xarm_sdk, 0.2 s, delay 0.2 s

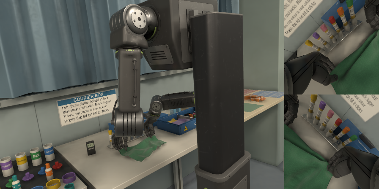R 364 -89 25, -21 0 -98, 98 0 -21, 0, tips 15 37 101, 17 50 105, 3 49 104, -11 46 102, -23 47 92. L 367 94 25, -21 1 -98, -98 3 21, 14, tips 12 -26 105, 18 -53 105, 3 -53 105, -11 -53 102, -23 -54 92. Base. Camera -464 632 473, 76 -63 -19, -65 -75 -10
right.set_servo_cartesian([364.4, -88.5, 25.4, -168.0, -0.3, 89.9])
right.set_gripper_position(0)
right.move_thumb(14.5, 37.2, 101.3)
right.move_index(16.8, 50.2, 104.9)
right.move_middle(3.3, 49.0, 104.3)
right.move_ring(-10.7, 45.6, 102.5)
right.move_little(-23.0, 47.0, 92.0)
left.set_servo_cartesian([366.7, 93.7, 25.3, 168.0, 0.0, -91.7])
left.set_gripper_position(150)
left.move_thumb(12.4, -25.9, 104.5)
left.move_index(17.9, -52.8, 105.2)
left.move_middle(3.5, -52.7, 105.1)
left.move_ring(-10.9, -53.0, 102.5)
left.move_little(-23.2, -53.6, 91.9)
base.move(0.0, 0.0, 0.0)

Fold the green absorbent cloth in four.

right.set_gripper_position(2)
right.move_thumb(14.9, 48.3, 96.2)
right.move_index(16.6, 39.2, 100.8)
right.move_middle(3.5, 45.4, 102.6)
right.move_ring(-10.6, 46.0, 102.4)
right.move_little(-23.1, 46.9, 92.0)
left.set_servo_cartesian([367.6, 94.0, 43.6, 170.8, 0.1, -92.2])
left.set_gripper_position(252)
left.move_thumb(12.4, -21.8, 104.6)
left.move_index(18.0, -57.2, 105.3)
left.move_middle(3.5, -56.9, 105.2)
left.move_ring(-10.9, -57.2, 102.5)
left.move_little(-23.1, -59.1, 91.9)
base.move(0.2, 0.2, 0.0)
